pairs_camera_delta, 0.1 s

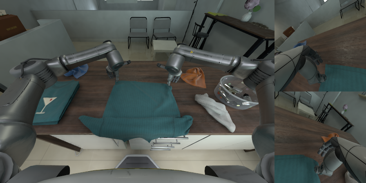R 248 -71 679, 0 66 75, 67 -56 50, 42, tips 14 22 134, 25 80 135, 6 80 135, -11 81 132. L -169 -103 707, 0 66 75, 61 60 -52, 42, tips 14 -22 134, 25 -80 136, 7 -80 135, -11 -80 131. Base. Head 0 49. Camera 1376, 0 -66 -75

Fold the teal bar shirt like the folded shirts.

R: position x=-4 y=+13 z=+25 rotation rx=+0.4 ry=+4.3 rz=+4.9 grip=+2 thumb thumb_x=+0 thumb_y=-1 thumb_z=+0 index index_x=+0 index_y=+0 index_z=+0 middle middle_x=+0 middle_y=+1 middle_z=+0 ring ring_x=+0 ring_y=+1 ring_z=+0 | L: position x=+9 y=+11 z=+27 rotation rx=+0.0 ry=-3.5 rz=-4.0 grip=+2 thumb thumb_x=+0 thumb_y=+1 thumb_z=+0 index index_x=+0 index_y=-1 index_z=+0 middle middle_x=+0 middle_y=-1 middle_z=+0 ring ring_x=+0 ring_y=-1 ring_z=+0 | base forward=+0 left=+0 turn_left=+0.0 | head pan=+0.1 tilt=+0.0
